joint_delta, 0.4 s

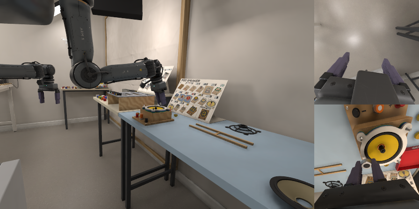R joints -4 0 51 108 -29 -86 34, 325 -568 920, 19 -26 -95, 82 57 0, 29. L joints 0 1 -11 99 3 -99 7, 429 180 873, 0 0 -100, 0 -100 0, 94. Torso joints 553. Camera -510 -545 1055, 98 0 -18, 1 -100 4

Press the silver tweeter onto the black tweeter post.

R482518413497505522517471 L499500500501500500500500
